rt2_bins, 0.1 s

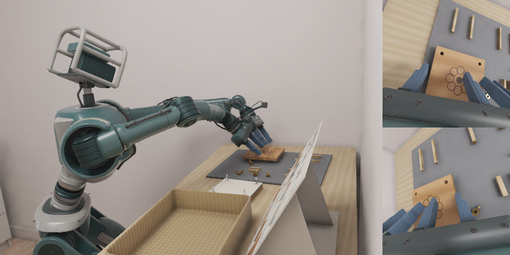R 652 66 65, 67 -12 -73, -54 -76 -36, 36. L 713 152 67, 43 -44 -79, -57 -81 14, 70. Base. Camera 226 -1266 493, 12 97 -22, 99 -14 -9

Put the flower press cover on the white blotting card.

0 128 129 123 128 128 128 172 128 128 123 128 128 128 92 128 128 128
